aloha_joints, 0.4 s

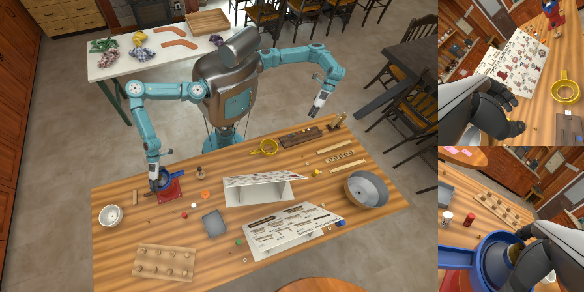R joints 70 123 -88 115 61 -36 59, 279 -635 188, 4 2 -100, 72 -70 2, 96, tips 14 -20 119, 21 113 121, 4 109 124. L joints 103 66 -79 104 110 -71 -22, 474 262 336, 0 0 -100, -50 87 0, 28, tips 15 -26 124, 24 -68 125, 6 -68 125. Torso joints 315. Base. Camera 790 -567 1233, -42 26 -87, 56 83 -2
[1.791, 1.155, -1.373, 1.810, 1.919, -1.239, -0.378, 0.29, 0.015, -0.026, 0.124, 0.024, -0.068, 0.125, 0.006, -0.068, 0.125, 1.215, 2.140, -1.538, 2.004, 1.058, -0.635, 1.034, 1.00, 0.014, -0.020, 0.119, 0.021, 0.113, 0.121, 0.004, 0.109, 0.124, 0.315, 0.000, 0.000, 0.000]

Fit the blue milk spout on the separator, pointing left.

[1.791, 1.155, -1.373, 1.810, 1.919, -1.239, -0.378, 0.29, 0.015, -0.026, 0.124, 0.024, -0.068, 0.125, 0.006, -0.068, 0.125, 1.215, 2.140, -1.538, 2.004, 1.059, -0.635, 1.033, 1.00, 0.015, -0.024, 0.117, 0.021, 0.117, 0.118, 0.004, 0.113, 0.121, 0.315, 0.000, 0.000, 0.000]
